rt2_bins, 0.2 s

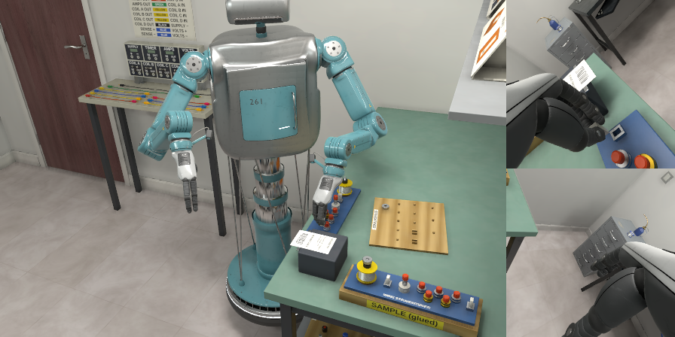R 492 -283 1021, 0 0 -100, 100 0 0, 96, tips 15 -12 123, 21 106 124, 4 106 125. L 507 97 894, 0 0 -100, -84 54 0, 3, tips 15 -38 124, 24 -55 126, 6 -56 125. Base. Camera 1696 -190 1778, -87 6 -49, 12 99 -7

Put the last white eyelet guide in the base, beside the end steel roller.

0 128 128 128 128 128 128 0 128 128 128 128 128 128 128 128 128 127 123 120 129 128 126 255 128 128 128 128 128 128 128 128 128 128 128 128
